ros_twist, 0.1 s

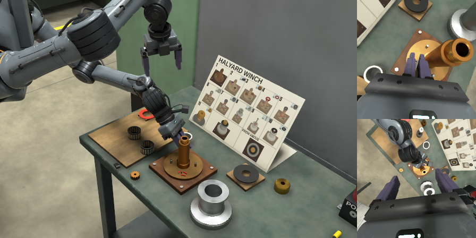R 518 -85 395, 9 12 -99, 99 12 10, 94. L 605 -111 72, 51 -38 -77, -60 -80 0, 12. Base. Camera 344 -1228 1050, 16 79 -60, 98 -18 3

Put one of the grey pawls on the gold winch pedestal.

right_twist: {linear: {x: 0.000, y: 0.000, z: 0.000}, angular: {x: 0.00, y: 0.00, z: 0.00}}
right_gripper: {position: 0.094}
left_twist: {linear: {x: 0.000, y: 0.000, z: -0.015}, angular: {x: 0.00, y: -0.04, z: 0.04}}
left_gripper: {position: 0.000}
cmd_vel: {linear: {x: 0.000, y: 0.000}, angular: {z: 0.00}}
